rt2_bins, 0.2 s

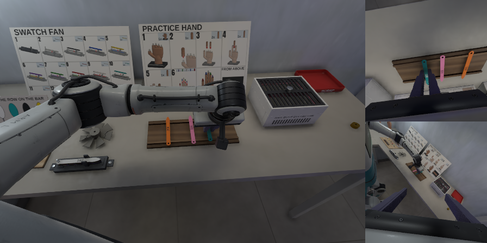R 300 -362 423, 54 56 -64, 83 -47 29, 128. L 546 52 37, 41 16 -90, -36 93 0, 12. Base. Head 17 49. Camera 145 23 517, 63 19 -75, 29 -96 0

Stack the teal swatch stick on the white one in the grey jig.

0 128 128 128 128 128 128 0 126 133 135 128 127 123 236 128 128 128 128 128
